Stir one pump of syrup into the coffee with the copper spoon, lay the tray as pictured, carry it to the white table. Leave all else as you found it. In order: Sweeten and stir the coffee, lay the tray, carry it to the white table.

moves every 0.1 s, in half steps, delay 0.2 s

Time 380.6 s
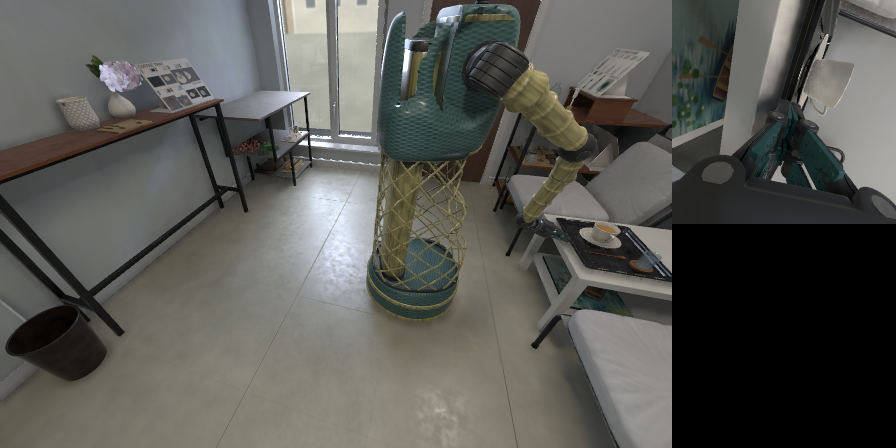C537 R807735525591531472530405491000e739603505

hold
hold
hold
hold
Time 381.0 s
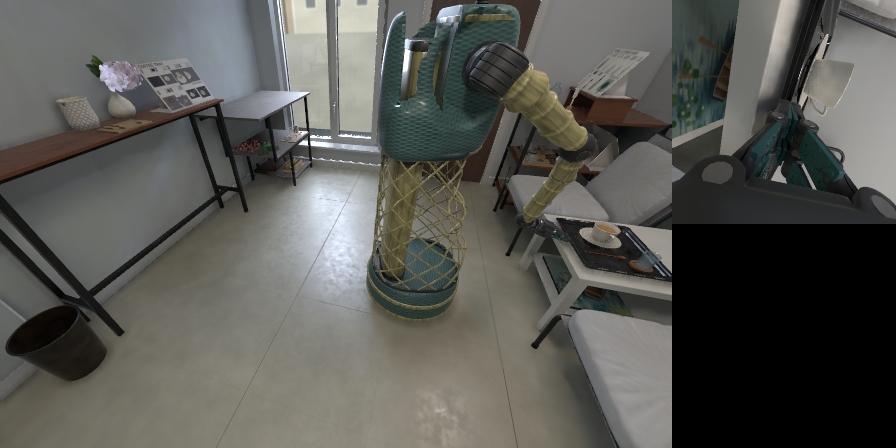C537 R807735525591531472530405491000e739603505

hold
R487492502e498488502
R470480507502502502540
R457464514506504499540
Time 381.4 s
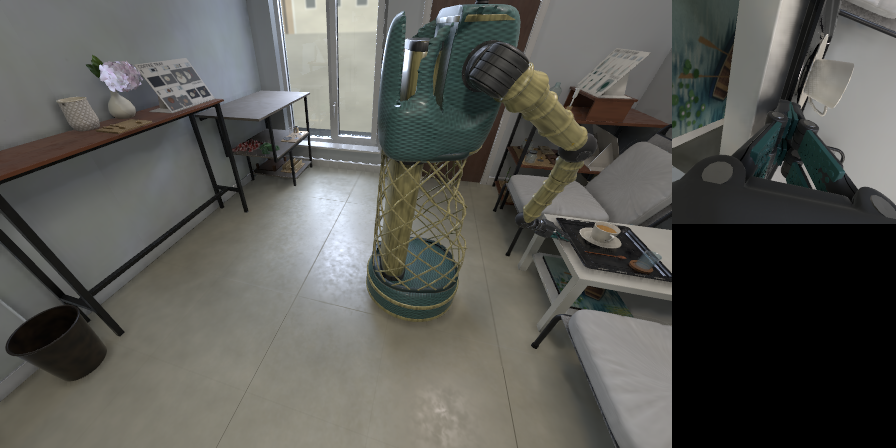C537 R807734525591531472530405491000e739602505

R448458515514506499540
R461454511523510498540
R477460506529514497540
R484462501533518496540
